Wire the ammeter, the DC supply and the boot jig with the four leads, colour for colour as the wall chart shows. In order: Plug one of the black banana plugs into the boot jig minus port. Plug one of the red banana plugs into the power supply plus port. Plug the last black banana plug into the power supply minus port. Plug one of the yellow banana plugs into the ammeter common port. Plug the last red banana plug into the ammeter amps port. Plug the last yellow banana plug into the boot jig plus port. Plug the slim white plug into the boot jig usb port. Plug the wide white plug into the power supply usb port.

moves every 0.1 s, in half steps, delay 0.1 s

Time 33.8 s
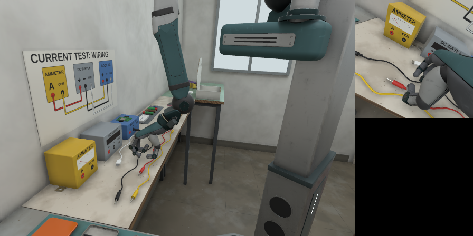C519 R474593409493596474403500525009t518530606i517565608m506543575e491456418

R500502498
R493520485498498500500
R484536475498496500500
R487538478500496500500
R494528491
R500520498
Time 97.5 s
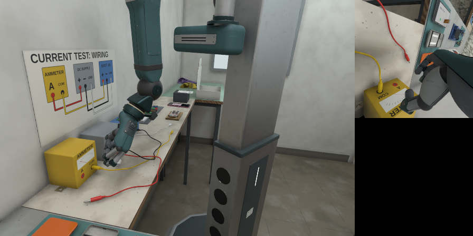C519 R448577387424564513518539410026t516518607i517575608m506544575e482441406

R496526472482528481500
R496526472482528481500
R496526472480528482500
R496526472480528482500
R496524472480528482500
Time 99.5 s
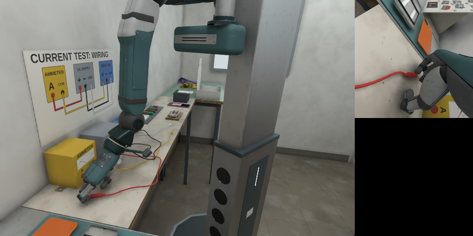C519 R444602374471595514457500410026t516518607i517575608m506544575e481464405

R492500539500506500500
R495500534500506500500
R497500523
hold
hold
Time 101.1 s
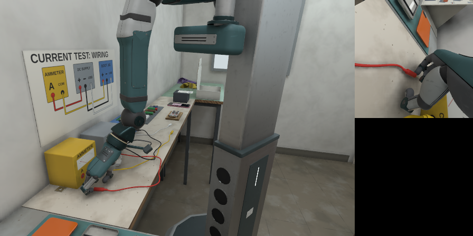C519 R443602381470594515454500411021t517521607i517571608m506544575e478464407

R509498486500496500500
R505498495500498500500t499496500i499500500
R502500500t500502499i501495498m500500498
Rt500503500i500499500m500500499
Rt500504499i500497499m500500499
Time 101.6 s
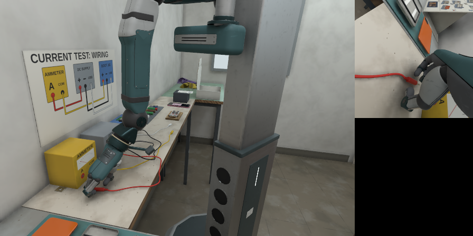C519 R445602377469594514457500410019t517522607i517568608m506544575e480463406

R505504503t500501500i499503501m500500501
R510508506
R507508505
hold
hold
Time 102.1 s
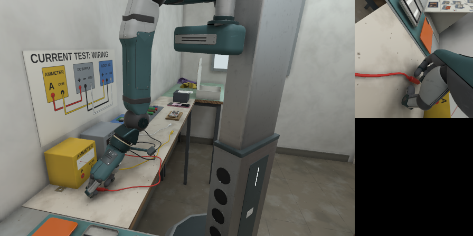C519 R446602378469594514457499410015t517525606i517568607m506544574e480464406

Rt501505500i501496500
hold
hold
Ri500496501
Ri500496501
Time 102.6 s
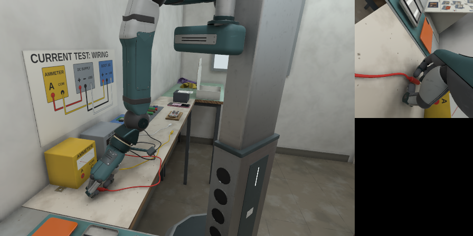C519 R446603378469594514457499410009t517530606i518565607m506544574e480464406

Rt500497500i500496501
Ri500496500
R501502504500502498500i500496500
Ri501496500
R501502504i501496501
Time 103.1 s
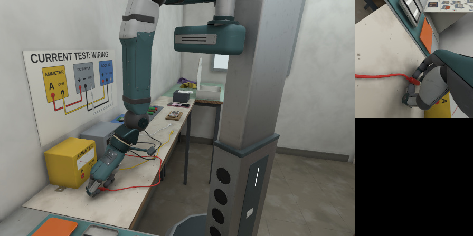C519 R446603378470594514457499410009t517527606i518560607m506544574e480464406

Ri501496501
Ri500496501
Ri500495500
Ri500495500
Rt500501500i500499500
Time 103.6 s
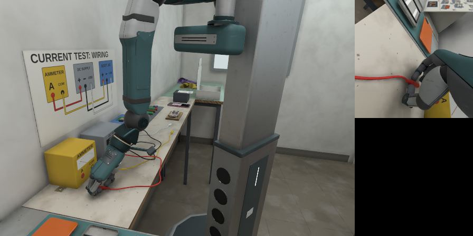C519 R446602378470594514456499410007t517527606i519555608m506544574e480464406

Rt500504499i500498499m500500498
Rt500505499m500500497
hold
Ri500497499m500500497
Rt500502500m500500497
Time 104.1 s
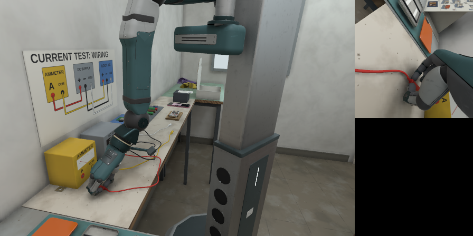C519 R446602378470594514456499410002t518531606i519553607m506544571e480464406

Rm500500497
Ri501496499m500500497
Rm500500497
R506498499502498500500t500503498i501494497m500500497
R515490495502496500500t500505497i501493496m500500497
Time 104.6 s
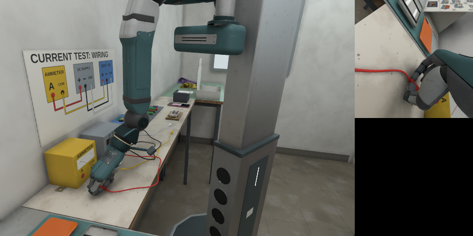C519 R446602378470594514456499410002t518532606i519553608m506544567e480464406

R513482495508492498500i501492495m500500497
R500480502518486498500t500503498i502493496m500501498
R488484511525482495500t500501499i501494497
R479488515529480494500
R477490515529480492500m500500501
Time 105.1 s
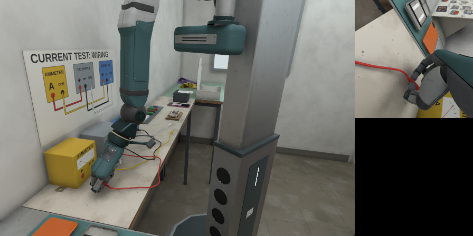C519 R447599379471593523467513407001t518533607i519554609m506545564e480459405

R477490517528478490500
R481490514523482491500i501494496
Rt499502498i501493496
Rt499503498m500500499
Rt499501499i501494497
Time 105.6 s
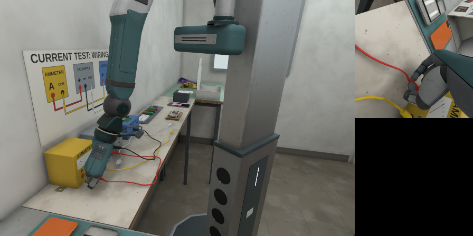C519 R443597382472589535481531407001t518533607i519553609m506545564e479455407

R500500502500500500500i501494496m500501500
R498502500503502495500m500500501
R496502499510504488500
R494504499514504481500
R491504498516504480500
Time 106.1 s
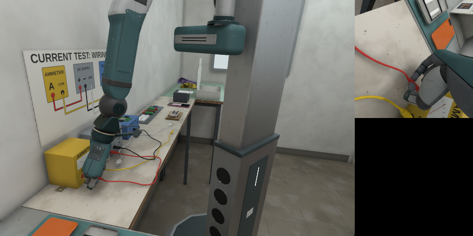C519 R442597382478589539481536408001t518532607i519553609m506545564e479455407

R494504499511504485500
R498500498507502492500
R500500500502502498500
hold
hold
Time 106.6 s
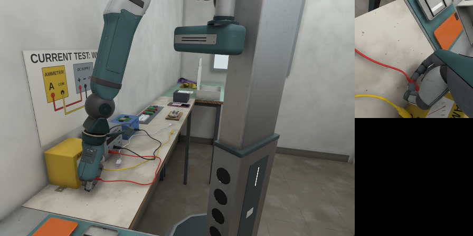C519 R442598382487588546483543412001t518532607i519553608m506544564e478458407

R500498502
R498496502
R494496501
R492498502
R490500502500502500500
R490500502
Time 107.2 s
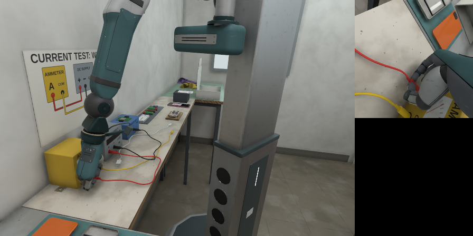C519 R441597383487588546483543412001t518532607i519553608m506544564e478457408

hold
hold
hold
R496498501495498507500t499503498i502492495m500500501
R494496501491494514500t499506497i502490493
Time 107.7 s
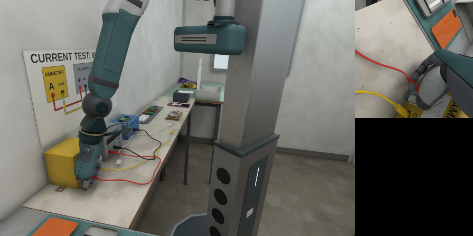C519 R439597383487588546482543412001t518532607i519553608m506544564e477458408

R494496501488494519500i502489493m500500499
R494496501488494519500t499508495i501488492
R494498499491496514500t499510494i501486490
R496498499t500512493i503485488
Rt500514492i504483487m500501499
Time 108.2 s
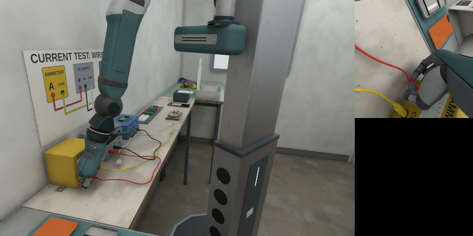C519 R438597383473589538481533408001t518533607i519553609m506544564e477456409

Rt500515490i504481485
R498498500t501516490i505481484
R494498501
R488498503502500500500
R486498503
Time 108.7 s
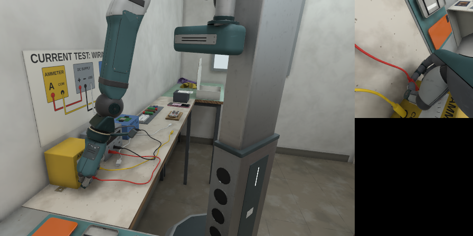C519 R438597383473589537481533408001t518533607i519553609m506545563e477456409

R486498503
R482498504
R478498505502500500500
R475498505
R475498505
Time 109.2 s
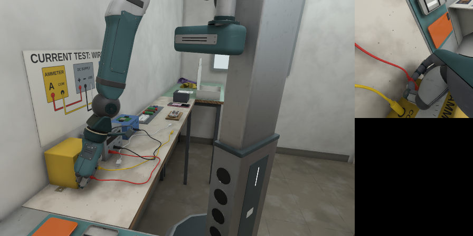C519 R436597383473588539481534408001t520533607i519553609m506545563e477457409

Rt499517489i504482486
hold
hold
R494498499
R503496495498498500500
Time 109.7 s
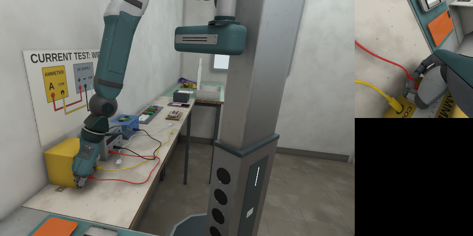C519 R434597384473588539482535408000t522535605i519554609m506545563e476457410

hold
R502498498
R502498498500500500500
hold
Rt499512493i503485490
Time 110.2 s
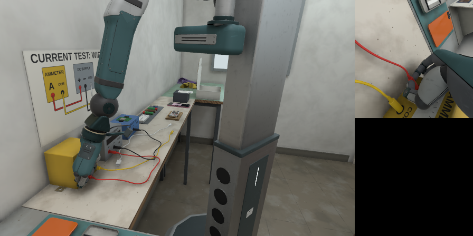C519 R435597384473588539482535408000t521535606i519554609m506545563e476457410

Rt500504498i501495497
Rt500499500i500501500
Rt500496501i500503500
Rt500495501i500505500
Rt498493498i499512498m500499505
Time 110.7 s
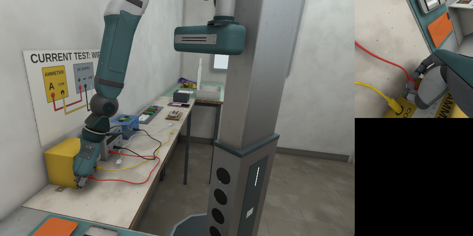C519 R435597384473588539482535408002t521533607i519555610m506545563e477457410

Rt496492499i499509498m500498507
Rt497497500m500498507
R500500502t498503501i499501500m500499507
hold
hold
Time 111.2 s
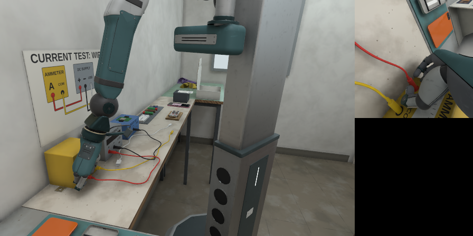C519 R435597383473588539482535408013t518526607i518565608m506543571e477457410

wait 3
Rm500500501
hold
hold
R512478489500496500500
R523456483500494500500
R536438488498494500500
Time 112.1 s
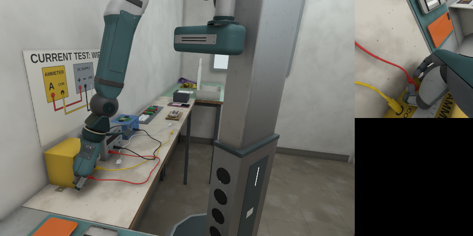C519 R435597384473588539482535408009t518529607i517565608m506543574e477456409

R544436507498498500500
R535454548496510501500
R519484586494522499500
R507502609494532499500
R504506614494534499500
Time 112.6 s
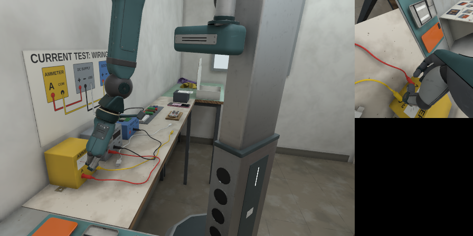C519 R444584390473589537478532408009t518529607i517565608m506543574e478441411

R506506615492534502500
R513506616493534504500
R517506617493536504500
R520506614492536502500
R526506613492536502500
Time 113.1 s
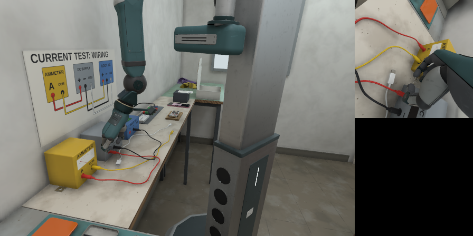C519 R447585418483591537451525417009t518529607i517565608m506543574e469440425

R532506612493538504500
R536506609493538504500
R538506602495538503500
R541506597494536501500
R546508592494538501500
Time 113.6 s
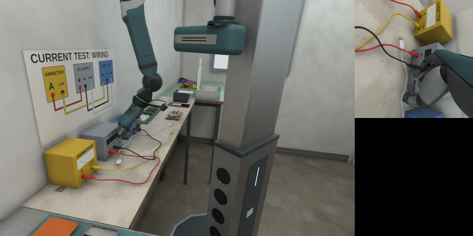C519 R455587442492593535428519434009t518529607i517565608m506543574e462444443

R547506586495538505500
R550506581495536507500
R551506577496536509500
R552506573495538507500
R556506570495538505500
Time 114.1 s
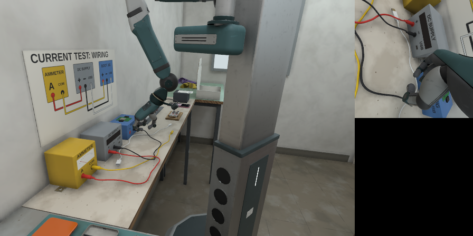C519 R469588464500595530408511463009t518529607i517565608m506543574e459453464

R555506566495538505500
R556506560495538507500
R557506555495538507500
R558506551497538507500
R557504547497538507500
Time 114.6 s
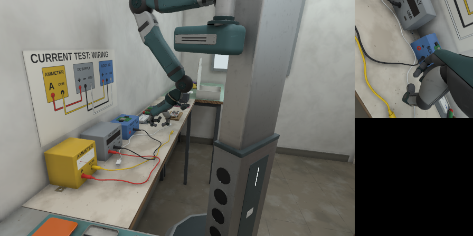C519 R483590479504597525400505496009t518529607i517565608m506543574e463463485

R556504543497538507500
R553506538497536507500
R536504523499522504500
hold
hold
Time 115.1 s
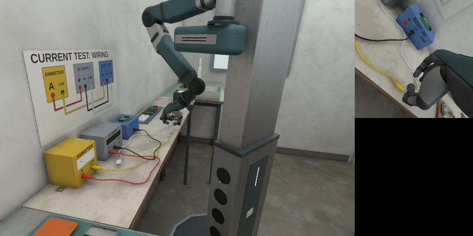C519 R496591488505598520403500525009t518529607i517565608m506543574e472472503

hold
R500500502500500500500
hold
R498500502
R498500502
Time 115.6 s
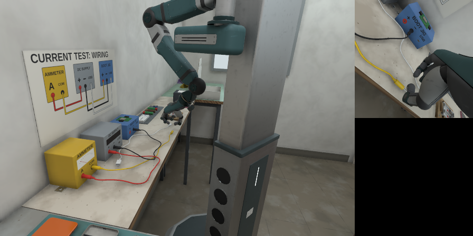C519 R497591489505598521403500526009t518529607i517565608m506543574e472472504

hold
R500500502500500500500
hold
R500504500
R501522496500498500500
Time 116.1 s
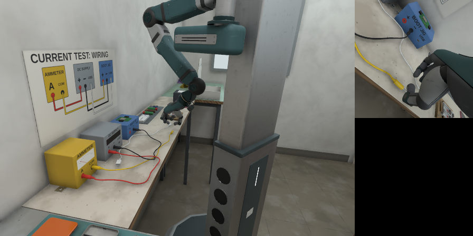C519 R497591489505598521403500526009t518529607i517565608m506543574e472472504

R500542492502494500500
R500546492
R499538496
R500532498500498500500
R500526500
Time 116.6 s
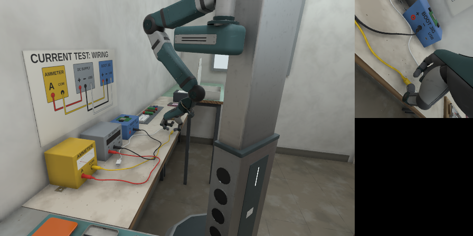C519 R496600488505597522403500523009t518529607i517565608m506543574e473480502

R500514500
R500504500
hold
hold
Rt500504500i500496501
hold
